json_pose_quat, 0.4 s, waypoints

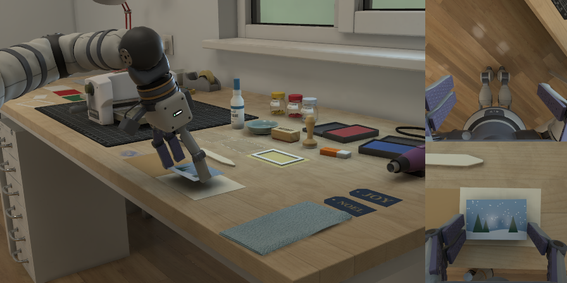R 263 -524 33, 27 -22 -94, -71 -71 -4, 96. L 344 -10 276, 0 0 -100, 0 -100 0, 120. Camera -611 -758 324, 94 20 -26, 20 -98 -4
{"right": {"position": [0.263, -0.524, 0.033], "rotation": [0.050, 0.909, -0.379, 0.167], "gripper": 0.096}, "left": {"position": [0.344, -0.010, 0.276], "rotation": [0.001, -1.000, 0.000, 0.000], "gripper": 0.120}}

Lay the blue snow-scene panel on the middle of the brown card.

{"right": {"position": [0.335, -0.462, 0.035], "rotation": [0.043, 0.913, -0.369, 0.170]}, "left": {"rotation": [0.000, -1.000, 0.000, 0.000]}}
